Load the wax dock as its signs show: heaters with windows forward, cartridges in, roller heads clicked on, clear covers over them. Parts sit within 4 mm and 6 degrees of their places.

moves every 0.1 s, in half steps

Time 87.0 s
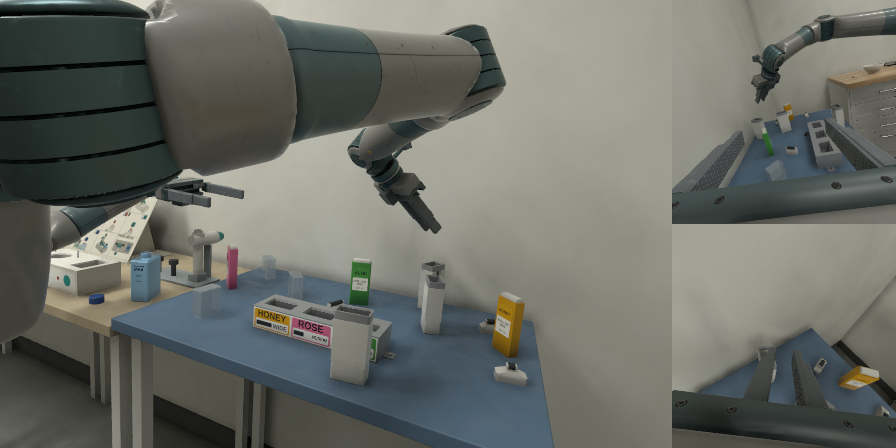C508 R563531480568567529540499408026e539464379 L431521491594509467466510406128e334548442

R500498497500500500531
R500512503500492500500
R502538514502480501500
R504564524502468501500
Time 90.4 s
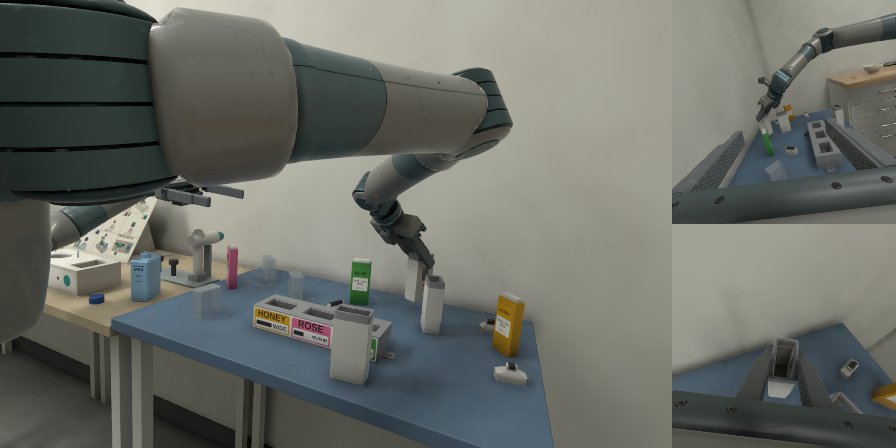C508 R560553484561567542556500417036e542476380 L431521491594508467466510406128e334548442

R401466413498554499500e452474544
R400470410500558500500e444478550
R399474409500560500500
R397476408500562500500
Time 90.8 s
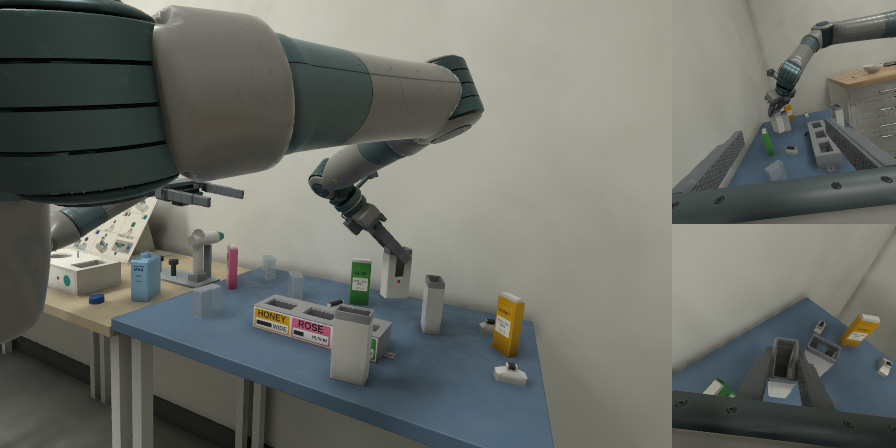C508 R542548469572567519525501403036e534471387 L431521491594508467466510406128e334548442

R393478407498562499500
R392480408497560500500e426482554
R392482408497558500500e416458551
R392482408500556500500e415444542
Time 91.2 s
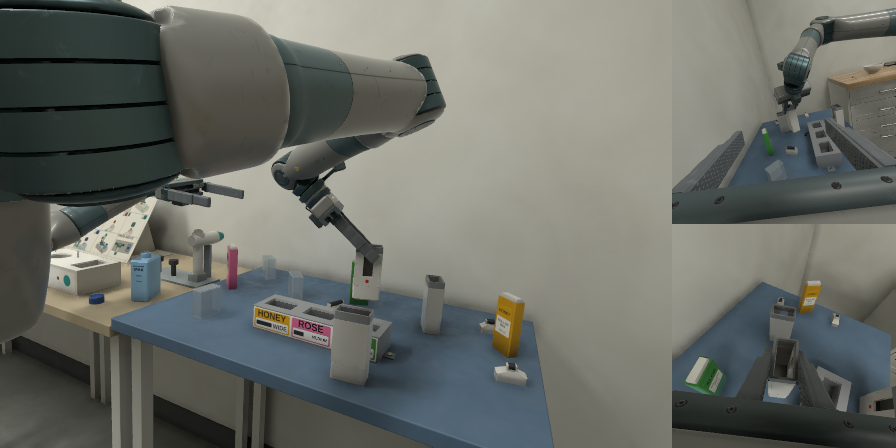C508 R524545453574567492490500401036e522468395 L431521491594508467466510406128e334548442

R393486412500550500500e416442535
R401490418500544500500e425454530
R418496432500534500500e443474523
R436502446500524500500e456482516
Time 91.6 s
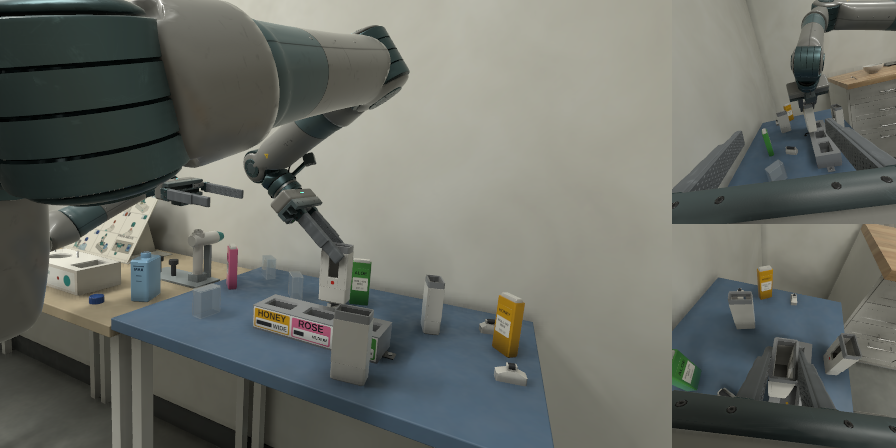C508 R508543440570567475466500406036e510459400 L431521491594508467466510406128e334548442

R461504466
R481500482
hold
hold
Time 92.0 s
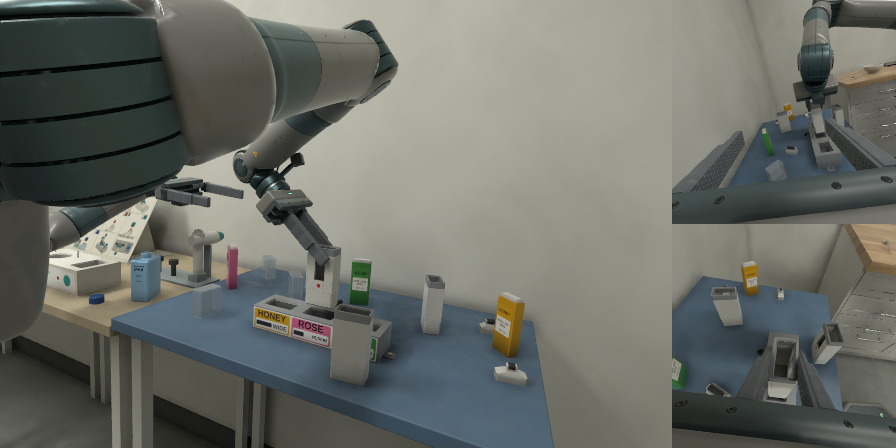C508 R501544435568567469459500409036e506457401 L431521491594508467466510406128e334548442

hold
R500498497500502500500
hold
R500506497
R502518497
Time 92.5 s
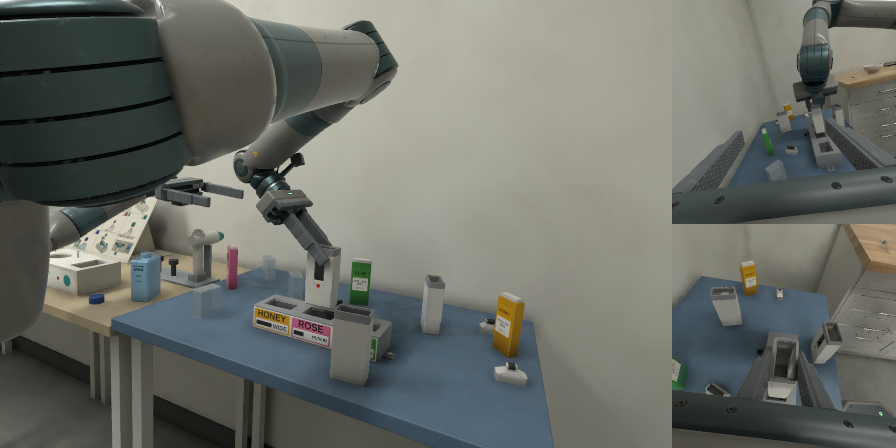C508 R501544435567567469458500409036e506457401 L431521491594508467466510406128e334548442

R502526497502502501500
R502526497
R500526497
R500526497
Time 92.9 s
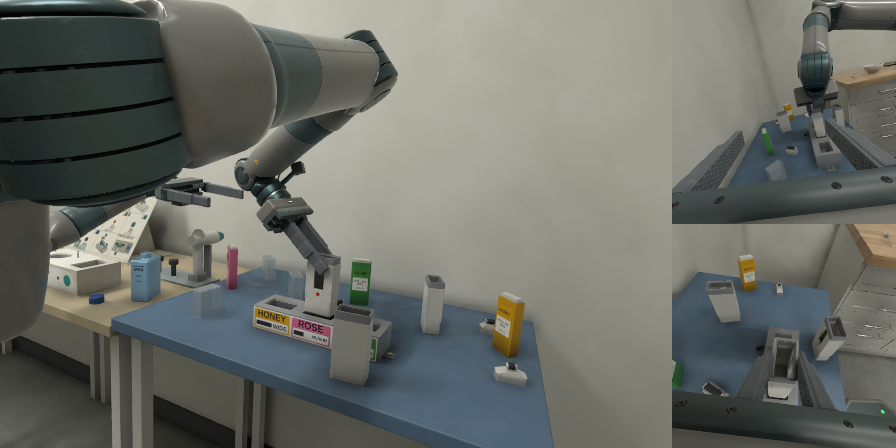C508 R501549435567567468457500410036e507460402 L431521491594508467466510406128e334548442

R500530497
R501534498
R501536498
R500530497
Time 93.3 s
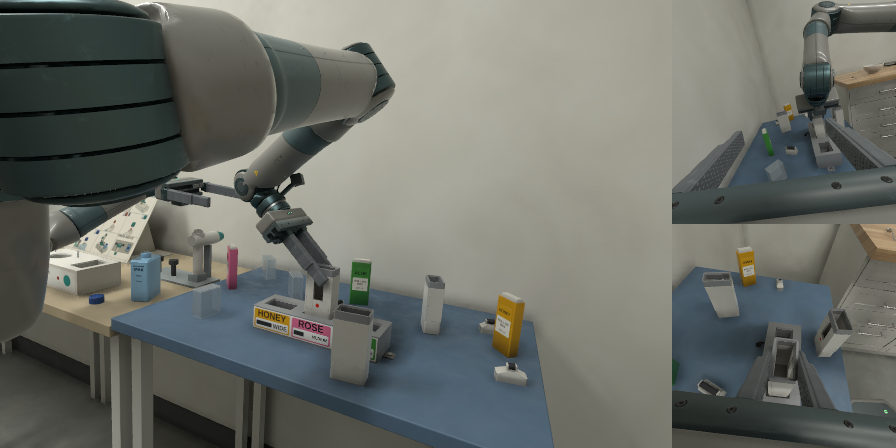C508 R501555435567567468457500410036e506465404 L431521491594508467466510406128e334548442

R500520497
hold
hold
hold
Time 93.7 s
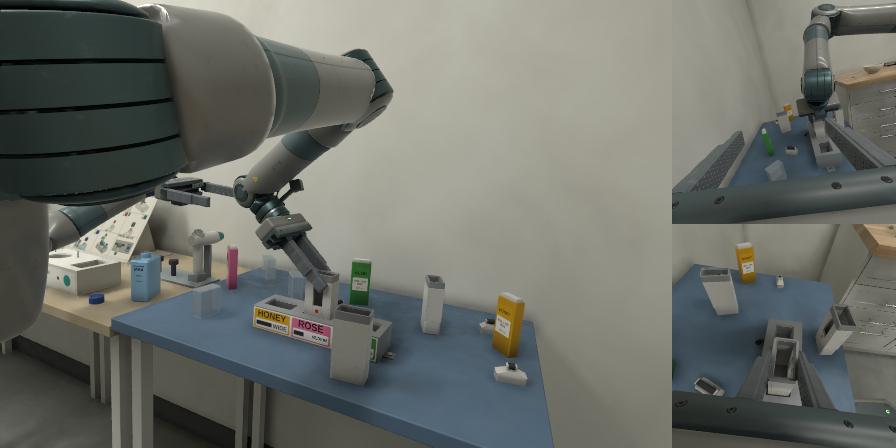C508 R501558435567567468457500410036e506466404 L431521491594508467466510406128e334548442

hold
R501502498500500500515
hold
hold
hold
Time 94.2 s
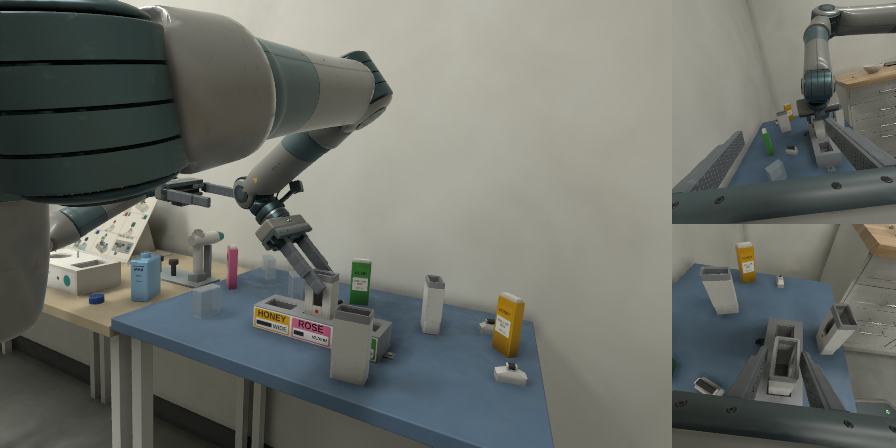C508 R501558435567567468457500410051e506467404 L431522491594508467466510406128e334548442

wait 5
R501498496
hold
R502500497
R502500497
hold
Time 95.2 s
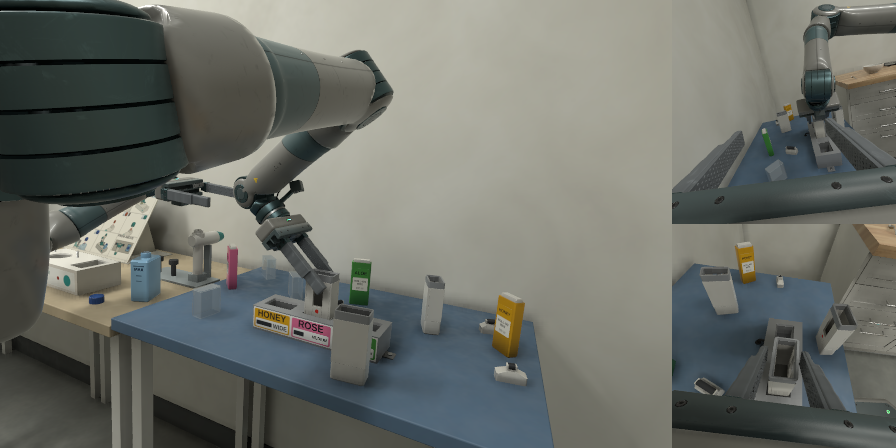C508 R501558435567567468457500410051e506467404 L431521491594508467466510406128e334548442

hold
R486474504500500500506
R474448513499498502500
R466416527499486502500
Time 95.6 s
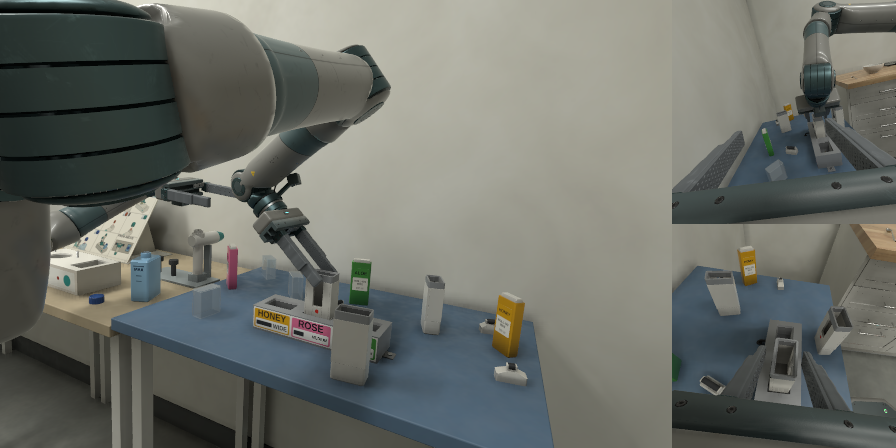C508 R499553437567567468458500409057e504465404 L431521491594508467466510406128e334548442

R471400536499468502500
R503396541502450501500
R536408539502438501500
R572434532500434503500
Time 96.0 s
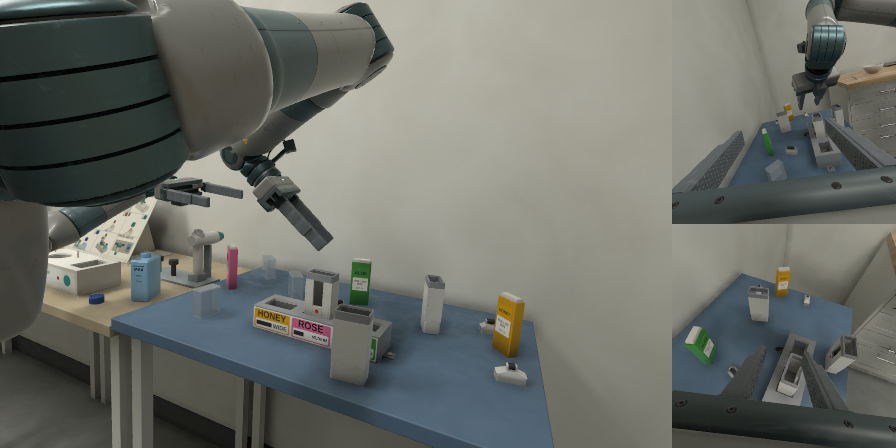C508 R500536444573568490487500401057e505452400 L431521491594508467466510406128e334548442

R588462527500432503500e586452428
R596486521500432503500e599468421
R593500515500430503500e611488412
R588508512500430503500e630520402
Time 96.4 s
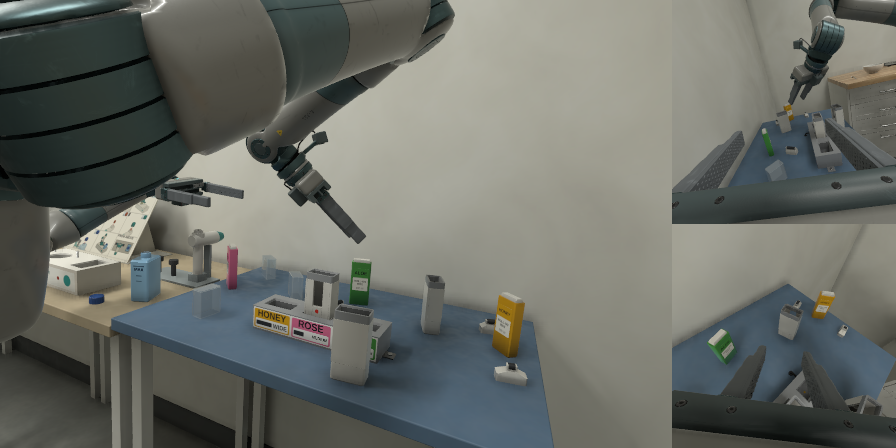C508 R516533448569569521529500404057e521444386 L431521491594508467466510406128e334548442

R586514507499430502500e644552390
R585516506499432502500e644570377
R583520505499432502500e636582365
R583522505500432503500e619580354
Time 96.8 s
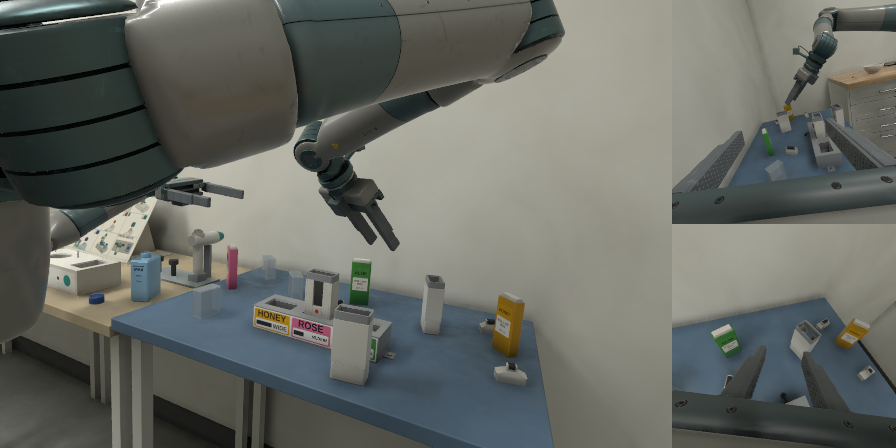C508 R531537450554571546566499425057e546454364 L431521491594509467466510406128e334548442

R583526502499430502500e603578349
R584528501500430500500e586582348
R587532500500430500500e566580360
R587536500499434502500e548576379
